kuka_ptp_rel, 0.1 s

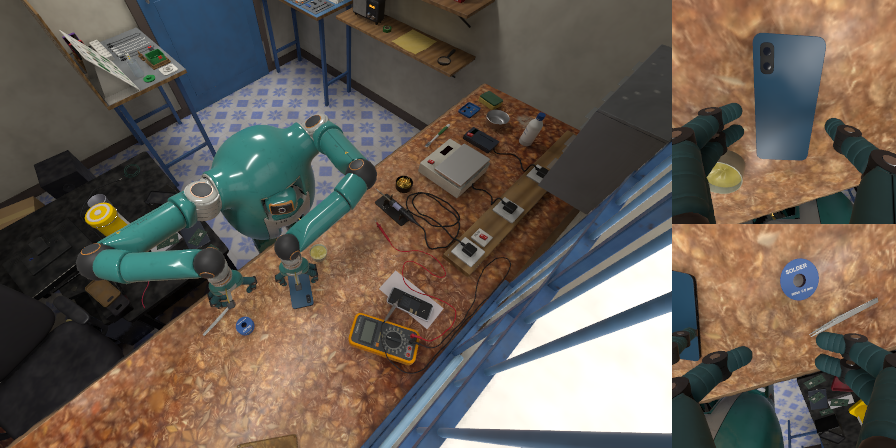R joints 96 99 -65 128 -68 93 -25, 336 -311 120, 0 0 -100, -22 -98 0, 56, tips 0 -38 136, 12 36 136, -12 36 137. L joints 119 19 -85 84 -72 80 -28, 382 -129 51, -1 0 -100, -44 -90 1, 79, tips 0 49 146, 12 -47 147, -12 -47 147. Torso joints 470. Base. Camera 803 -259 1054, -43 31 -85, 62 78 -4

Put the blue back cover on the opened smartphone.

R: GRIP(56.6)
L: PTP_REL {A1 0.88, A2 2.17, A3 0.99, A4 2.29, A5 0.99, A6 0.97, A7 0.63}
L: GRIP(79.2)
